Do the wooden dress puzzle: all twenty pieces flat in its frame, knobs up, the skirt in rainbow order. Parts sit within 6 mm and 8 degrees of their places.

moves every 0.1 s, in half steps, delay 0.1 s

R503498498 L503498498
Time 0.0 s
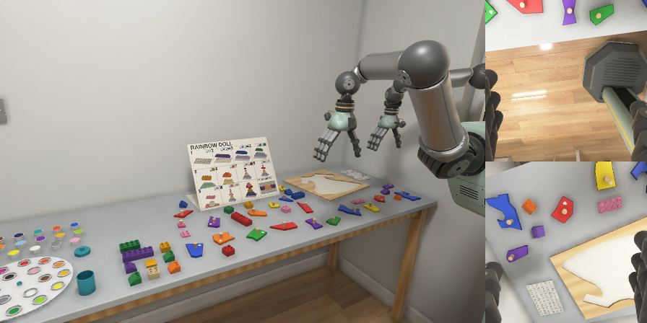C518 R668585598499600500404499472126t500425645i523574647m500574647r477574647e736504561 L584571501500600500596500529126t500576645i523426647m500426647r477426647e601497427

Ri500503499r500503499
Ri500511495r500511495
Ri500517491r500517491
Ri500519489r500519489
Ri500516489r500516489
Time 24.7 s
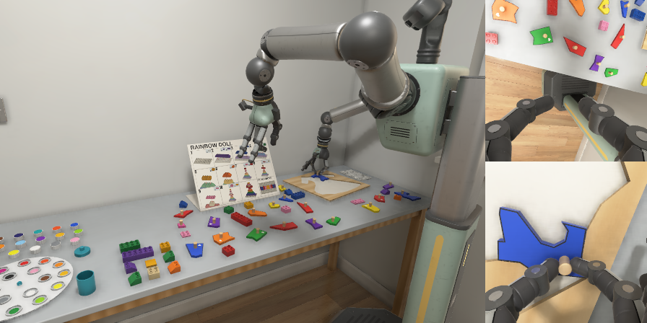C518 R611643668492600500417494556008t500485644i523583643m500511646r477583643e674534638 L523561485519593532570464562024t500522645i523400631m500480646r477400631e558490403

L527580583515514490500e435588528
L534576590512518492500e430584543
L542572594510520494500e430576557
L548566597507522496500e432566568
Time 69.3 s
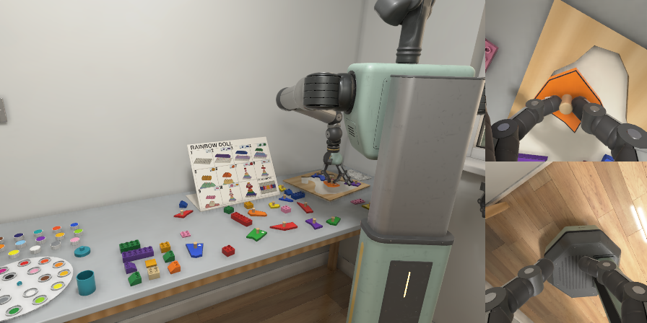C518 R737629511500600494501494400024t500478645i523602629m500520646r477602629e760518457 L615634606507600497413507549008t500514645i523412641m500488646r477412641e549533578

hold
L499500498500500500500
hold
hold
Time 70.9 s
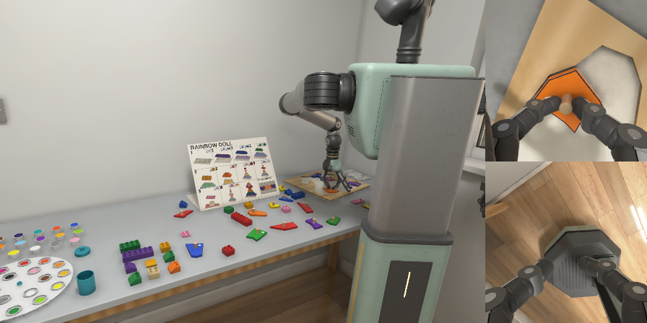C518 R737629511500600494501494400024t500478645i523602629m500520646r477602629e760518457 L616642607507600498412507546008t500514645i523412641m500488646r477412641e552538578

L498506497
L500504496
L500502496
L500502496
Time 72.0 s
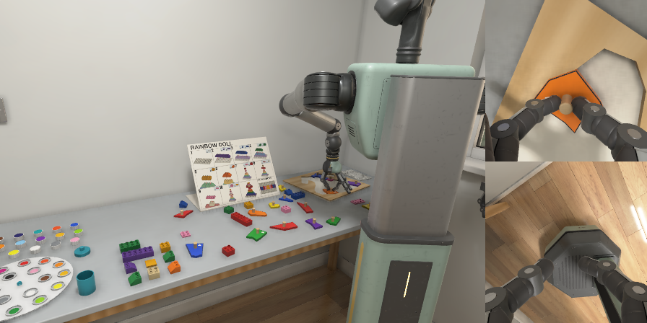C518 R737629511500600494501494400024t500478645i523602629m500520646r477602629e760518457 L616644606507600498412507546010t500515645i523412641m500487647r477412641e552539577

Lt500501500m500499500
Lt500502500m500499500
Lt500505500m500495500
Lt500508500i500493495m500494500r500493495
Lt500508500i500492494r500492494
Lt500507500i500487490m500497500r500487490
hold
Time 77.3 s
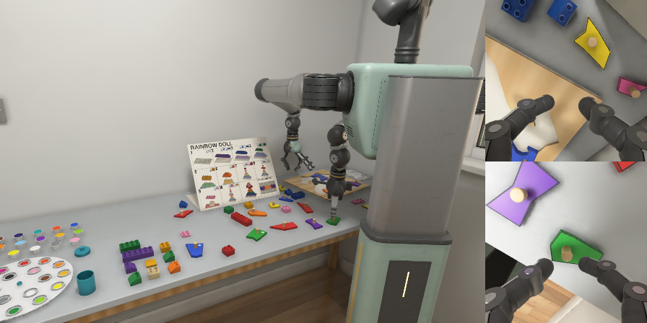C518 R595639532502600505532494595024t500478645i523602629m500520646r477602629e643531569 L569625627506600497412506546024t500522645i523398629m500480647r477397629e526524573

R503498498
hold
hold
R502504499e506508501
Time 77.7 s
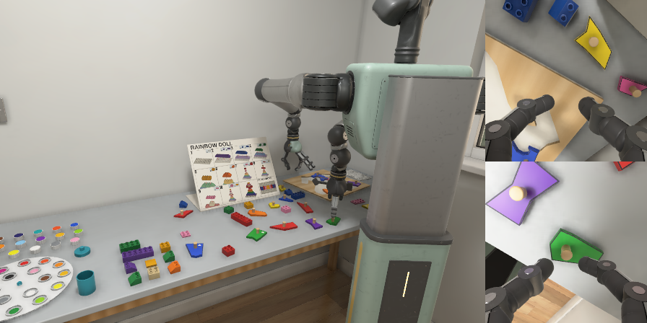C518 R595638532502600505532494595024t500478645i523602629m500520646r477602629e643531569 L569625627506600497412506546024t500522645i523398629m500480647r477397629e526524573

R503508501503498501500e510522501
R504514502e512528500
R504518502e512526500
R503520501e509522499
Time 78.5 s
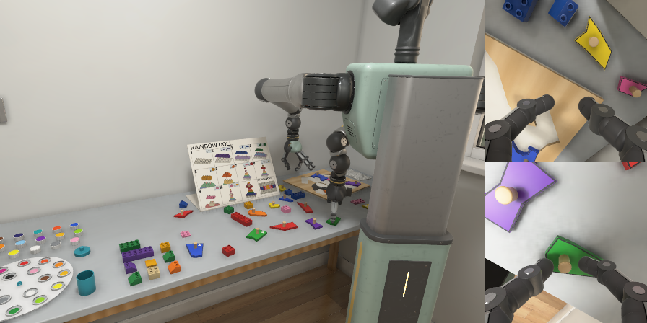C518 R596645533502600507531493595024t500478645i523602629m500520646r477602629e645539568 L569625627506600497412506546024t500522645i523398629m500480647r477397629e526524573

R503500498
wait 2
Rt500502500m500499500
Rt500505500m500496500
Rt500505500
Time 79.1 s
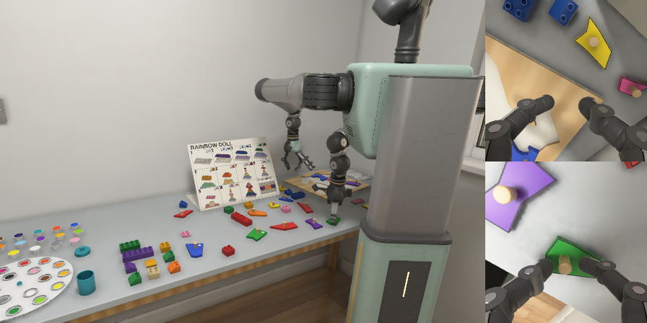C518 R596645533502600507531493595023t500479645i523602629m500520646r477602629e645539568 L569625627506600497412506546024t500522645i523398629m500480647r477397629e526524573

Rt500505500m500496500
Rt500505500m500496500
Rt500505500m500496500
Rt500505500m500496500
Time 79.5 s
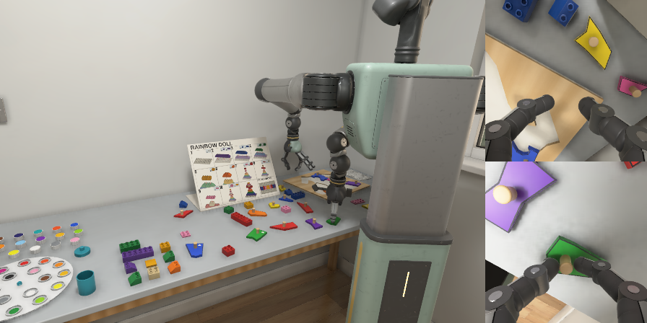C518 R596645533502600507531493595012t500485645i523602629m500515646r477602629e645539568 L569625627506600497412506546024t500522645i523398629m500480647r477397629e526524573

Rt500501500m500499500
Rt500503498i500499501m500495498r500499501
Rt500505498i500494505m500492497r500494505
Rm500492497 L501498494
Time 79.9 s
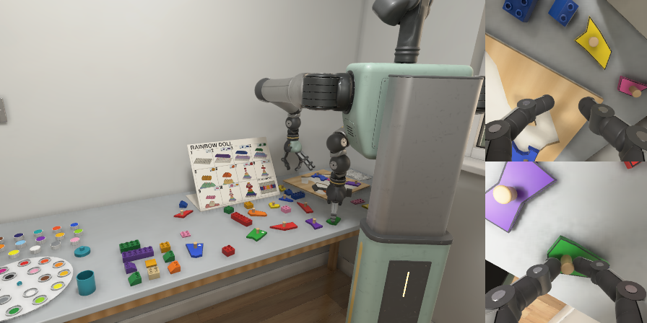C518 R596645533502600507531493595009t500487645i523602630m500514646r477602630e645539568 L569625627506600497412506546024t500522645i523398629m500480647r477397629e526524573

R502484499i500494505m500492497r500494505 L501500476
R502466499i500494505r500494505 L500504452
R503446501500502500500i500493505r500493505 L498508418
R504434507500504500500t500505498i500493505r500493505 L497510388
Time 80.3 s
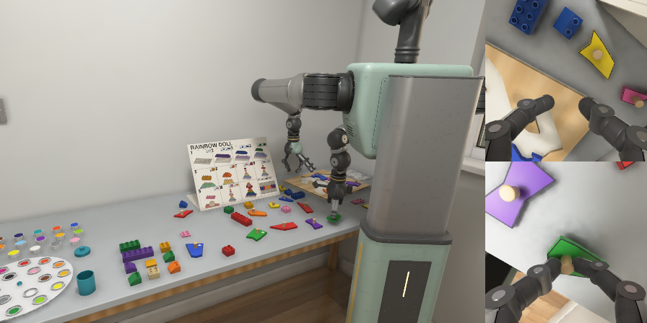C518 R596640533502600506531493595008t500487645i523594636m500513646r477594636e645537569 L569626620506600497412506546024t500522645i523398629m500480647r477397629e522524571

R516444525500508500500 L497510376
R526462545500512500500i500495503r500495503 L498510378
R526478545500510500500e540466517 L499508403e459502469
R522490534500506500500e518460510 L501506431
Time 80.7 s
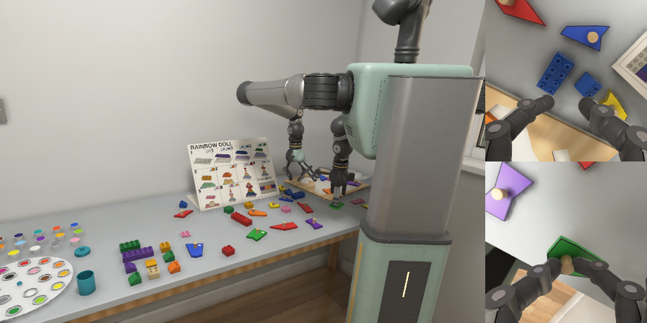C518 R599630540502600506538493592008t500487645i523588640m500513646r477587641e651529573 L567628594506600498412506546024t500522645i523398629m500480647r477397629e508527561

R515496519i500497501r500498501e508470505 L500502460
R505496508500502500500e507488503 L500502478
Ri500497501r500498501 L501500490
hold
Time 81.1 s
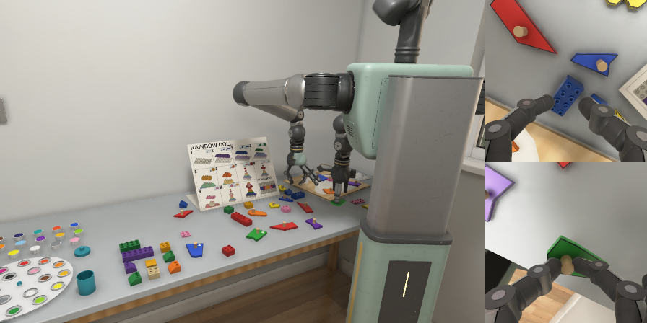C518 R601629544502600506539493592008t500487645i523584642m500513646r477585642e654523574 L567629587506600497412506546024t500522645i523398629m500480647r477397629e504526558

R503500498r500498501 L502498499
hold
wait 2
B500502502
B499507510
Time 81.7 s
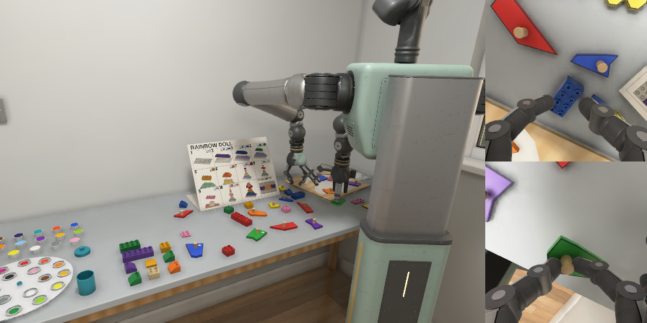C518 R602629544502600506539493592008t500487645i523582643m500513646r477583643e654523574 L567629587506600497412506546024t500522645i523398629m500480647r477397629e504526558

B499514521
B498521533
B497528543
B495535552
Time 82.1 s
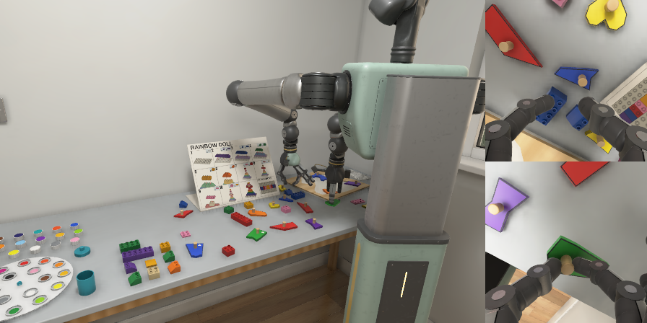C518 R593629543502600506534494594008t500487645i523582643m500513646r477583643e643523576 L556629583505600497409506541024t500522645i523398629m500480647r477397629e494526550

B494540561
B493544567
R501498497 B493547573
B493549576
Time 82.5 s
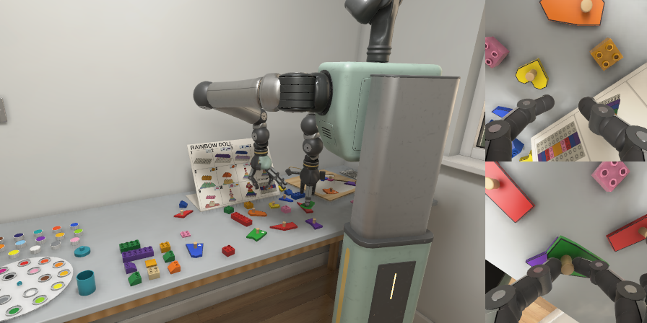C518 R564629534501600506517494598008t500487645i523582643m500513646r477583643e608523575 L521629567506600498403506524024t500522645i523398629m500480647r477397629e466526524

B492551579
B492551578
R503498498500500500500 B492550577
B492548574
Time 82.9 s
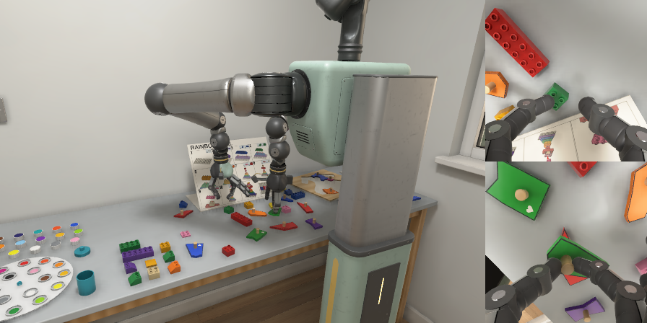C518 R530629515500600506494494600008t500487645i523582643m500513646r477583643e563523566 L480629538507600500400507501024t500522645i523398629m500480647r477397629e437526483

B493545569
B494541564
B495536556
B496531547
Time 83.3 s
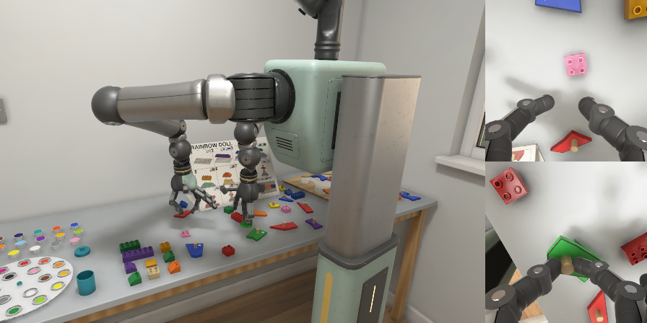C518 R504629491499600506473494596008t500487645i523582643m500513646r477583643e526523548 L450629503506600502402507480024t500522645i523398629m500480647r477397629e420526441

B498524537
B498517527
B499510515
hold
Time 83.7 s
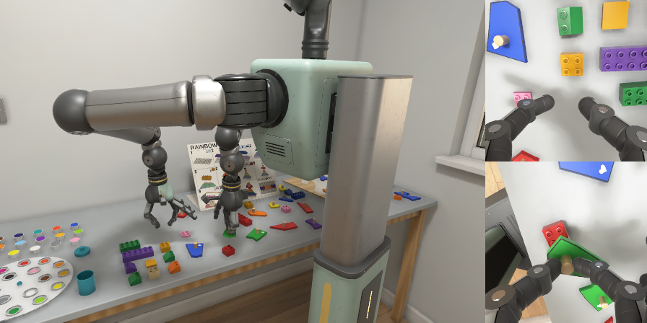C518 R491629476498600506462493592008t500487645i523582643m500513646r477583643e507523535 L437629481506600502405507469024t500522645i523398629m500480647r477397629e414526416

hold
hold
hold
hold
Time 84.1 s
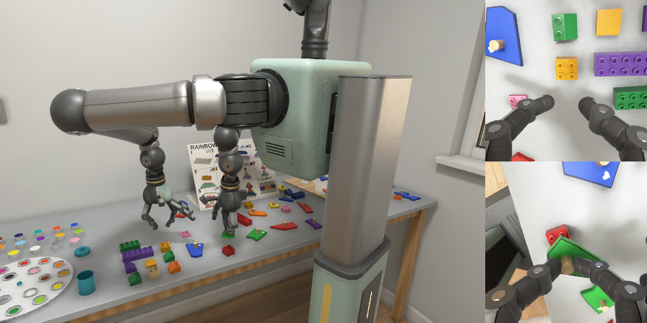C518 R491629476497600506461494592008t500487645i523582643m500513646r477583643e506523535 L437629481506600502405506468024t500522645i523398629m500480647r477397629e414526415

hold
hold
hold
hold
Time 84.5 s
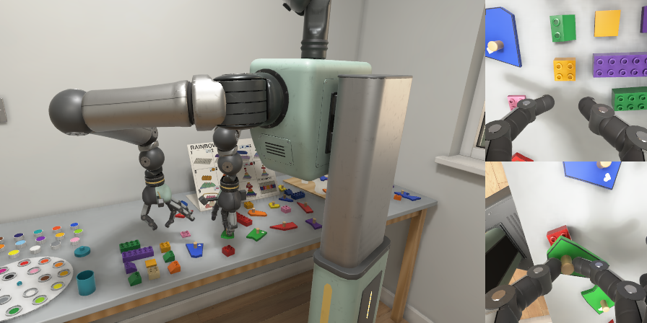C518 R491629475498600506461494592008t500487645i523582643m500513646r477583643e505523534 L436629480506600502405506468024t500522645i523398629m500480647r477397629e414526414

hold
R516498514500508500500
R532498532500520500500
R554500558500536500500
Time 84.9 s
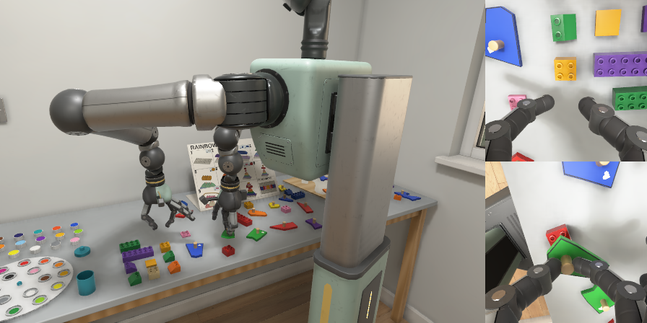C518 R492629476498600506463494593008t500487645i523582643m500513646r477583643e506523535 L436629480506600502405506468024t500522645i523398629m500480647r477397629e414526414

R571500578500552500500
R579500587500564500500
R578498585500570500500
R575498580502570499500
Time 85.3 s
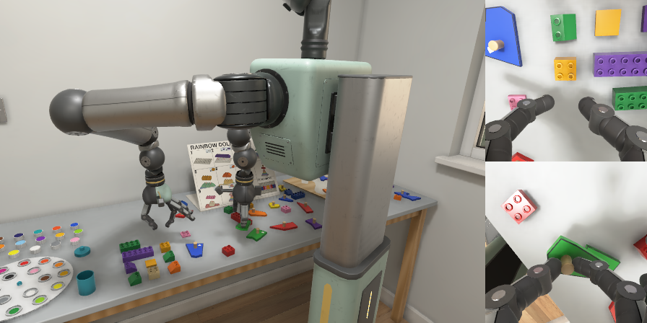C518 R505629492500600506498494600008t500487645i523582643m500513646r477583643e516524551 L436629480506600502405506468024t500522645i523398629m500480647r477397629e414526414

R569500574502570499500
R564500570500572500500
R563500569499572498500
R562500567501572497500
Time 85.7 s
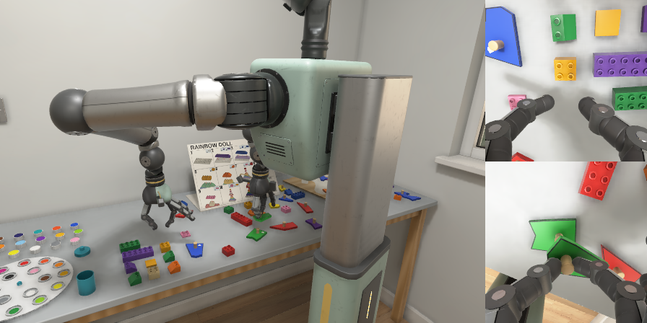C518 R520629509503600505550494587008t500487645i523582643m500513646r477583643e535525567 L436629480506600502405506468024t500522645i523398629m500480647r477397629e414526414

R559500562502572499500
R555498560500572500500e611488543
R555498560500572500500e615486535
R552500559502570499500e614492526
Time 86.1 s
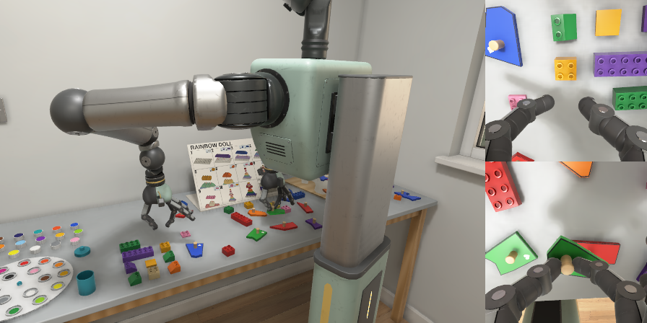C518 R533630523506600502588494548008t500487645i523582643m500513646r477583643e558523579 L436629480506600502405506468024t500522645i523398629m500480647r477397629e414526414

R554500558502570499500e618494517
R553500556500572500500e622490509
R550500556500572500500e627504497
R548500557500572500500e627510487
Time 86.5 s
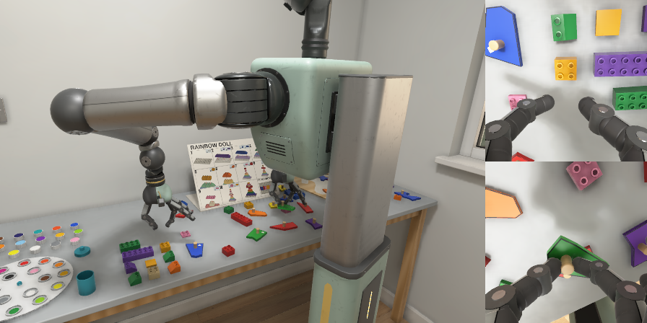C518 R544630536506600499600494496008t500487645i523582643m500513646r477583643e584522583 L436629480506600502405506468024t500522645i523398629m500480647r477397629e414526414

R550500556502570499500
R549500554502570499500
R547498555500572500500
R549500554500572500500
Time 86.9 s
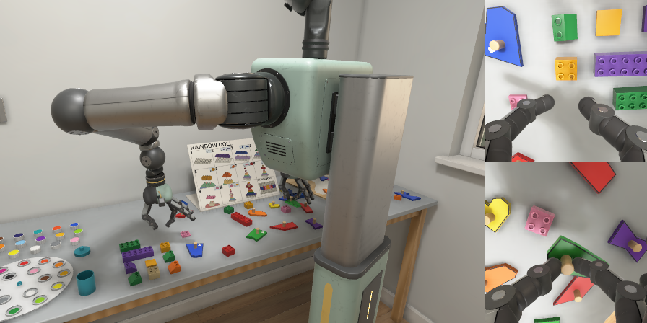C518 R555630549505600496584493446008t500487645i523582643m500513646r477583643e610522578 L437629480506600502405506468024t500522645i523398629m500480647r477397629e414526414

R551500553500572500500
R549500554500570500500
R549498554502570499500
R549500554502572499500
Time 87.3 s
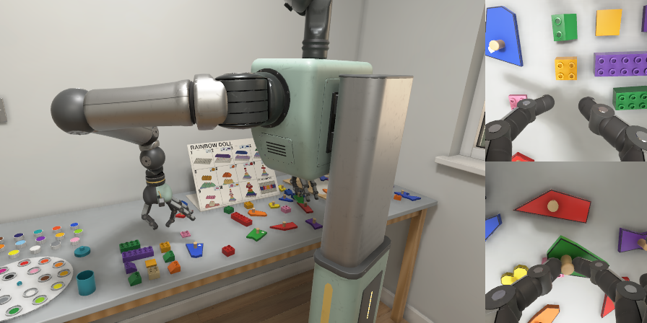C518 R566630561502600493543493410008t500487645i523582643m500513646r477583643e629522570 L437629480506600502405506468024t500522645i523398629m500480647r477397629e414526414

R550500556500572500500
R550500556500570500500
R550498556502572499500
R551498557502572499500
